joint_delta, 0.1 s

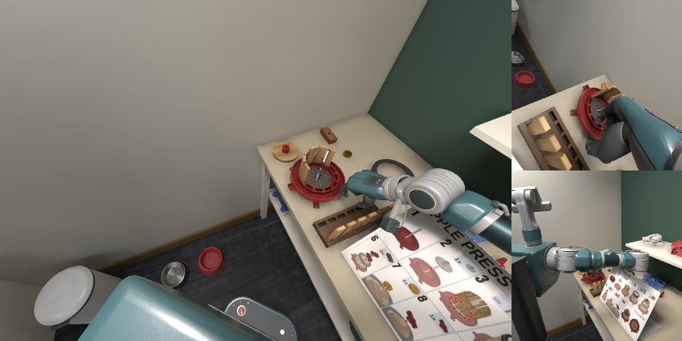R joints 71 61 -88 113 74 -43 -16, 502 -134 164, 17 -10 -98, 41 91 -2, 18, tips 15 24 125, 15 70 125, 6 43 74, -10 40 66, -21 39 60. Torso joints 780. Base. Camera 122 24 693, 56 23 -80, 39 -92 0

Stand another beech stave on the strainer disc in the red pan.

R462541506550349507673500t500500500i501500500m500500500r500500500l500500500
